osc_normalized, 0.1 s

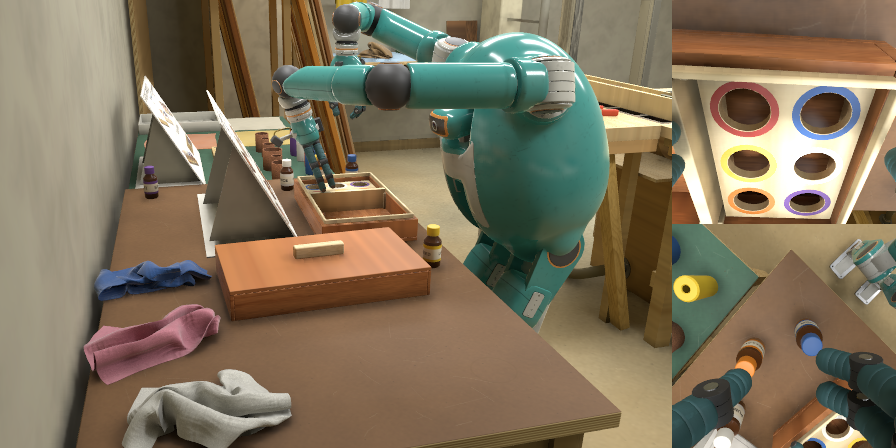R 344 -246 191, 0 -1 -100, -72 70 -1, 39, tips 0 -29 145, 12 27 146, -12 27 146. L 458 -47 79, -31 -1 -95, -1 -100 1, 125, tips 0 72 146, 12 -71 147, -12 -70 147. Base. Camera 779 1414 502, -22 -91 -34, -97 24 0

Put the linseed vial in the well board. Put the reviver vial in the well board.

[-0.002, 0.004, -0.009, 0.000, 0.000, 0.000, 0.32, 0.000, -0.008, 0.001, 0.000, 0.006, 0.000, 0.000, 0.006, 0.000, -0.005, 0.008, 0.062, 0.000, 0.000, 0.000, -0.77, 0.000, -0.037, 0.000, 0.000, 0.037, 0.000, 0.000, 0.034, 0.000, 0.000, 0.000, 0.000]
